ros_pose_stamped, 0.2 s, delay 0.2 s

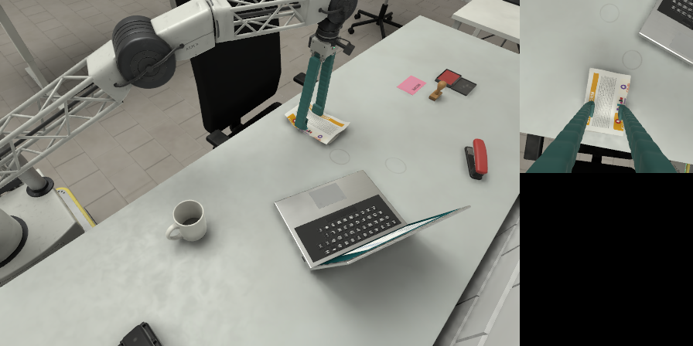R 484 1061 775, 0 1 -100, 6 -100 -1, 80. Camera 943 306 1535, -41 45 -79, 70 71 4
pose: {position: {x: 0.4838, y: 1.0611, z: 0.7754}, orientation: {x: -1.000, y: -0.029, z: 0.000, w: 0.003}}
gripper: {position: 0.0804}

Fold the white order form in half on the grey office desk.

pose: {position: {x: 0.4839, y: 1.0612, z: 0.7730}, orientation: {x: -1.000, y: -0.030, z: 0.000, w: 0.002}}
gripper: {position: 0.0753}
